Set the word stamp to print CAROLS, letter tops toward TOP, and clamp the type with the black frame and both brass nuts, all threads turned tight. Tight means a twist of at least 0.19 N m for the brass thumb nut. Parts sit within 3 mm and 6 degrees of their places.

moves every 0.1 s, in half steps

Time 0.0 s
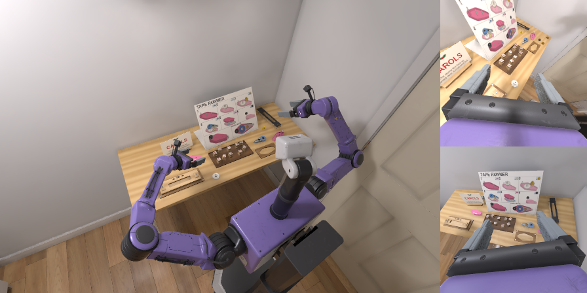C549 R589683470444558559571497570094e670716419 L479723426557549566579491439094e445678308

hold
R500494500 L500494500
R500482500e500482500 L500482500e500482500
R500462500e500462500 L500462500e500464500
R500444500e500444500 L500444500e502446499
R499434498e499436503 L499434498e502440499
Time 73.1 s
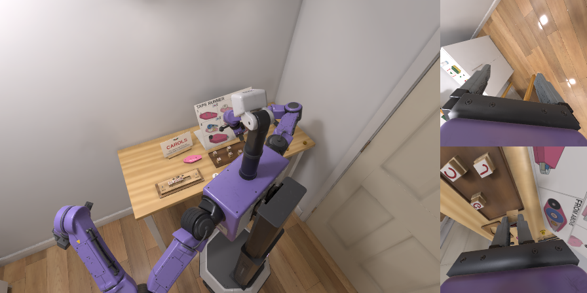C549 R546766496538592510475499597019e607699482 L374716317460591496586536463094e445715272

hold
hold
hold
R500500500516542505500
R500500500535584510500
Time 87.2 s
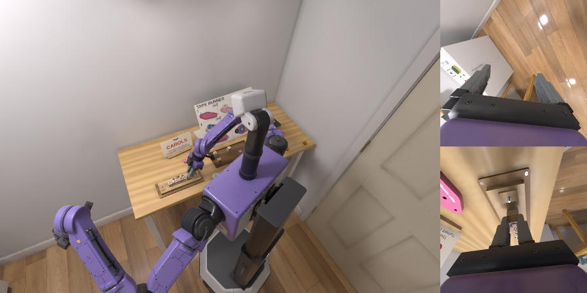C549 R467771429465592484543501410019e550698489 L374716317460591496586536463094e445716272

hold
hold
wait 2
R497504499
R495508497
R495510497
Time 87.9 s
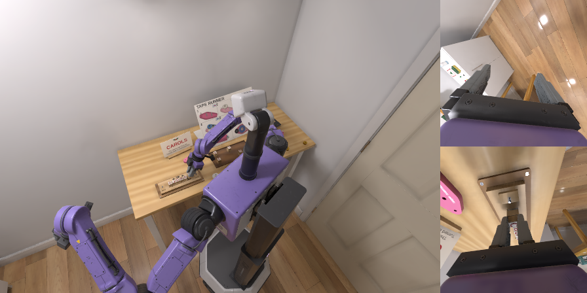C549 R467771429465592484543501410019e550699488 L374716317460591496586536463094e445716272

R495510497
R497512499
R499514498
R500518500
R500520500
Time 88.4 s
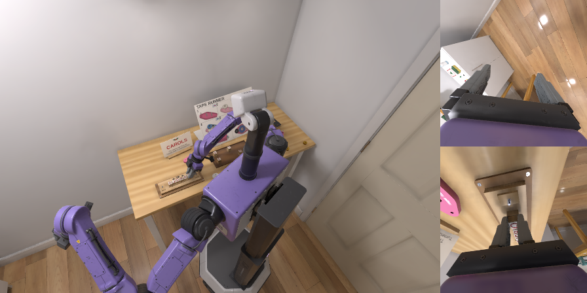C549 R466774429465592484543501410019e549700488 L374716317460591496586536463094e445716272

hold
hold
hold
hold
R502502499498500501510
R502502499498500501509
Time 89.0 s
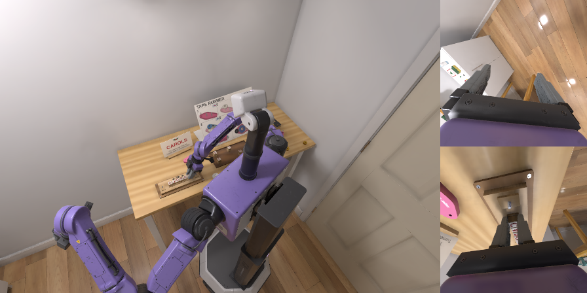C549 R466776429465592484543501410026e549701488 L374716317460591496586536463094e445716272

hold
hold
R500490500
R500476500
R499446503502504499500e505470503
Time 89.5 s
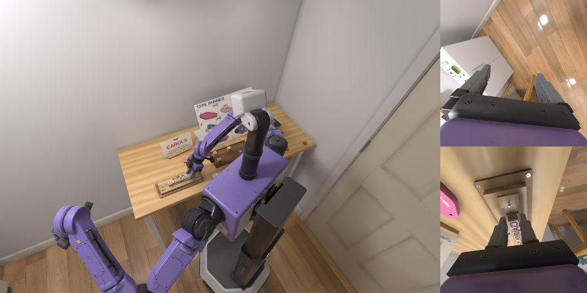C549 R466774429465592483543500410028e549700488 L374716317460591496586536463094e445716272

R501412504506510498500e504450501
R502380508508516498528e506426498
R504362511510520497500e509410495
R505352517510524497500e514406491
R509350522508526498500
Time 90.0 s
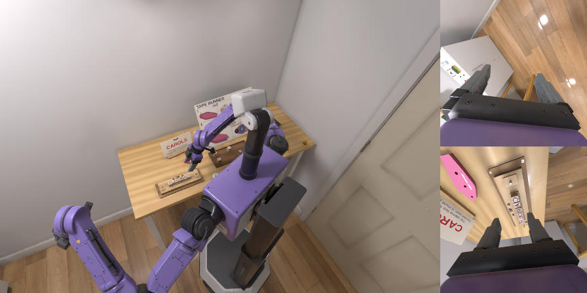C549 R467750431464593492532505405056e551687488 L374716317460591496586536463094e445715272

R515352535508526498500
R521356548508526500500e551418488
R533374571510526499500e567438494
R545400595513526500500e584462501
R558434618513526500500e598486505
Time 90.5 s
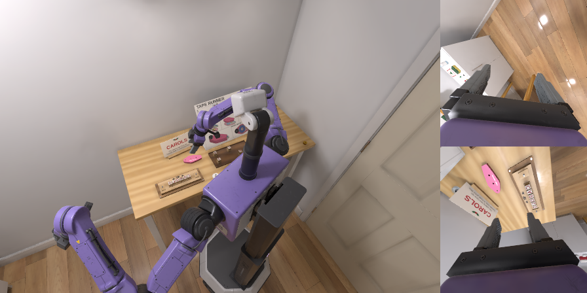C549 R473725443464593505515511402056e561672486 L374716317460591496586536463094e445715272

R567464632514526498500e605504507
R573486640514528498500e607522506
R578496641513528496500e604532503
R582500640513528496500e602538499
R585500637511526494500e599542494
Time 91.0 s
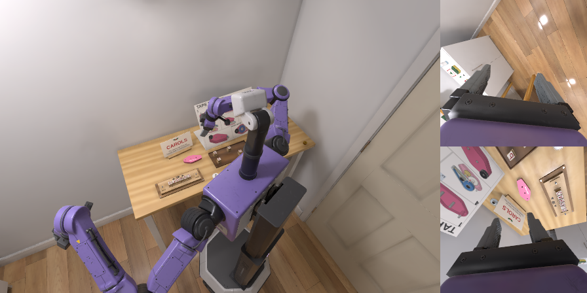C549 R487722470467592519497519402056e582676487 L374716317460591496586536463094e445715272

R590500633511526494500
R594502632508526493500
R597502629508526493500
R601502628506526494500
R604500625506526494500
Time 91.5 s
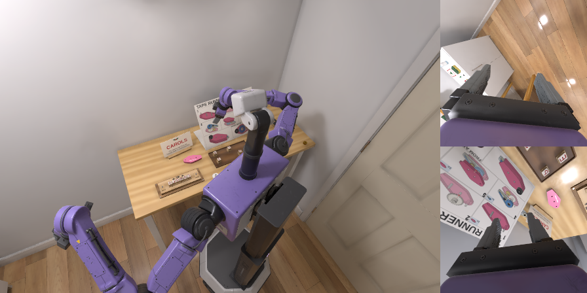C549 R505721496474592529481524405056e601684484 L374716317460591496586536463094e445715272

R607502621506526494500
R611502618506528494500
R614502615506528494500
R617502612506528492500
R618500608506526492500
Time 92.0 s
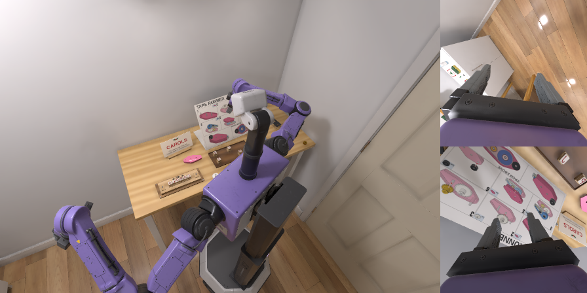C549 R527721519483592536466529411056e613693478 L374716317460591496586536463094e445715272

R621502605506526494500
R624502601506526494500
R629502598505526494500
R631500595505526494500
R634500592503526495500
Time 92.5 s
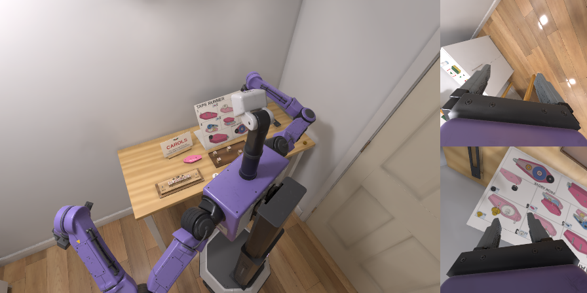C549 R551721538493591541452533419056e620700473 L374716317460591496586536463094e445715272

R634502588503526495500
R637502583499526496500
R640502578495524497500
R640504573491524499500
R641506569487524500500
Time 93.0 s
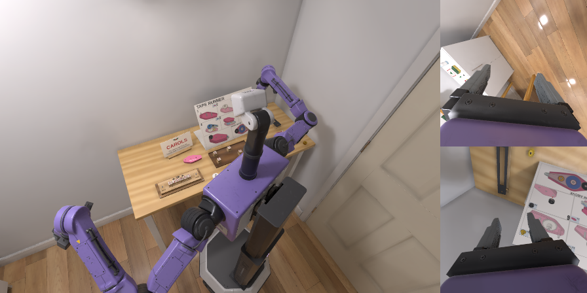C549 R578722554500592539440531427056e623703470 L374716317460591496586536463094e445715272

R635526562484524501500
R624554555480524502500
R604590543476524503500
R579618532475524506500
R556636518473524506500
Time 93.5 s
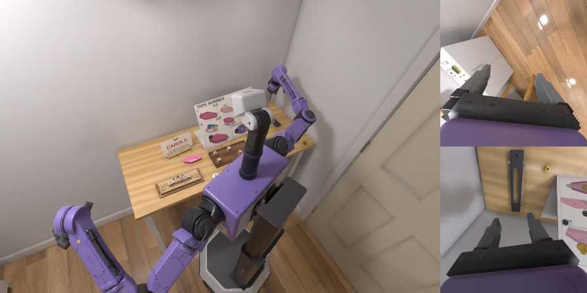C549 R599736564502597523428518433056e621701472 L374716317459591496586536463094e445715272

R538648509471524507500
R526650502469524508500
R518648498468524506500
R514628498474520504500
R510598497484514501500
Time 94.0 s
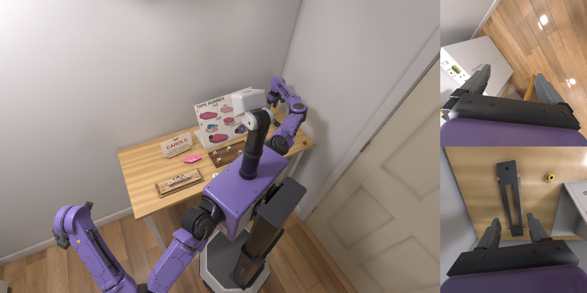C549 R603764564500600502418501443056e612697479 L374716317459591496586536463094e445715272

R506562498492508500500
R504532499
R502512499500502500500
hold
hold
hold
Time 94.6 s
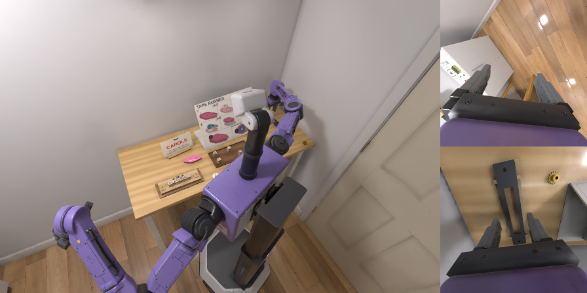C549 R603770564500600500416500445056e608697482 L374716317460591496586536463094e445715272

hold
R500500500
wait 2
R501516497
R505532494
R506552494
R505560494
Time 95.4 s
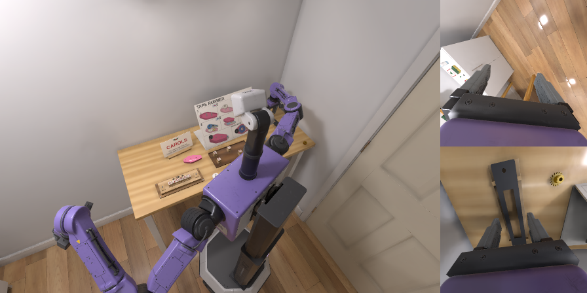C549 R604775563500600500416500445056e607698482 L374716317460591496586536463094e445715272

R503558497
R502546499
R502528499
hold
hold
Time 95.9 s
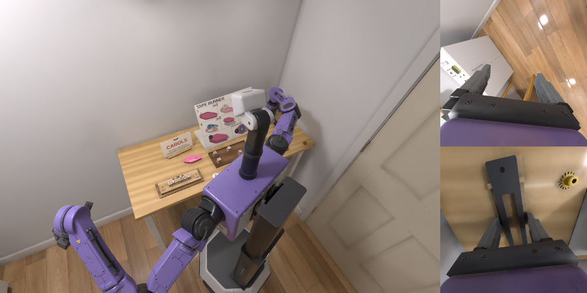C549 R604782563500600500416500445056e605700484 L374716317460591496586536463094e445715272

R500500500500500500460
R500500500500500500460
R500500500500500500460
R500500500500500500490
R500498500500500500490
R500490500500500500490
R500478500
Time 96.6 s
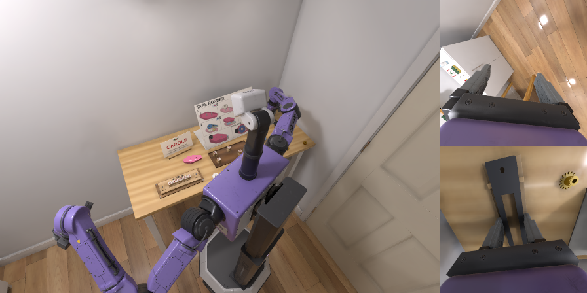C549 R604782563500600500416500445043e605700484 L374716317460591496586536463094e445715272

R500458500
R500444500
R500442500
R499454498
R499472498
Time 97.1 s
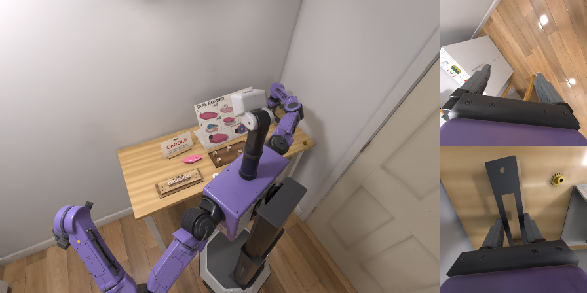C549 R604773563500600500416500445043e608698482 L374716317460591496586536463094e445715272

hold
hold
hold
R500484500
R498462501500498500500
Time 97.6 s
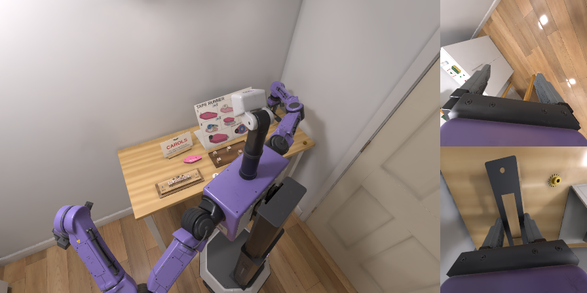C549 R604770563500600500416500445043e609697481 L374716317460591496586536463094e445715272

R498426501500494500500
R497394499500488500500
R497370499500484500500
R495356497500482500500
R492350496499482498500
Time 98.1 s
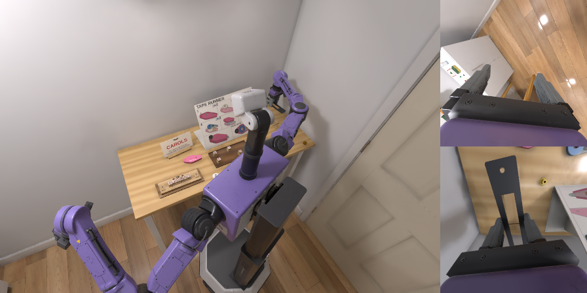C549 R604748563499600501421500438043e612695479 L374716317459591496586536463094e445715272

R490348495499482498500
R487348493497480499500
R482348491497480499500
R475348487497480499500
R465350484500480500500
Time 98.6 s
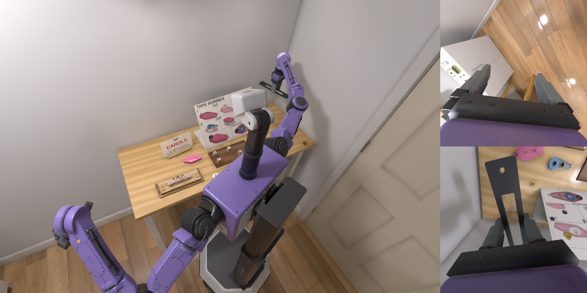C549 R600718561500600500430500428043e608687481 L374716317459591496586536463094e445715272

R451356478500480500500
R436370470500480500500
R409402457499480498500
R389436447499480498500e502482493
R371468438498480501500
